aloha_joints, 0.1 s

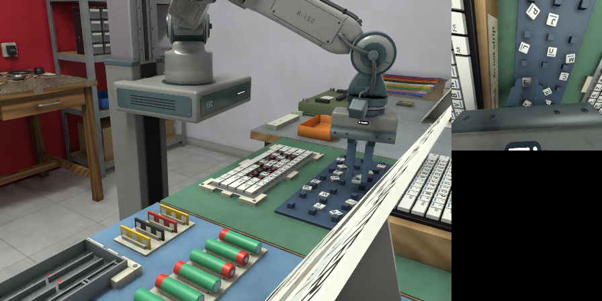R joints -124 -70 -124 78 -60 63 94, 615 -264 43, 0 1 -100, -100 -9 0, 16. Torso joints 524. Base. Camera 712 -972 324, -45 83 -33, 88 48 1
[-2.168, -1.218, -2.166, 1.366, -1.045, 1.104, 1.637, 0.15, 0.524, 0.000, 0.000, 0.000]

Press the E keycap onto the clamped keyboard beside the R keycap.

[-2.071, -1.163, -2.113, 1.585, -1.104, 1.067, 1.410, 0.13, 0.524, 0.000, 0.000, 0.000]
